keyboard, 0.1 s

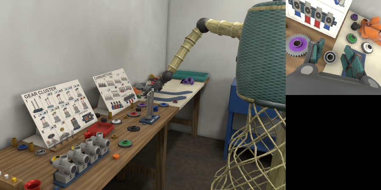R 49 537 1867, -66 73 19, 28 0 96, 61. Base. Camera 601, 1 28 96, 100 -2 0

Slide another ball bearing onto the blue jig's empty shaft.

> f8
